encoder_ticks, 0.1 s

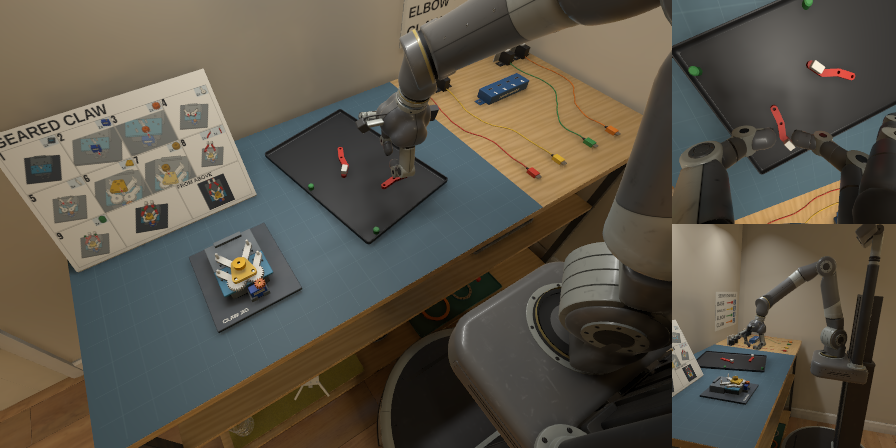R joints -35 9 -35 123 -1 43 -3, 534 20 894, 22 1 -98, 95 -25 21, 18, tips 0 -22 158, 30 125 157, 0 19 160, -30 125 157. Torso joints 626. Base. Camera 53 415 1474, 53 -27 -80, -50 -87 -4
1646,2155,1645,3447,2032,2541,2013,18,0,-22,158,30,125,157,0,19,160,-30,125,157,626,0,0,2048

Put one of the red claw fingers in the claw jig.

1714,2230,1663,3388,2040,2625,1844,18,0,-22,158,30,124,156,0,20,160,-30,125,157,626,0,0,2048
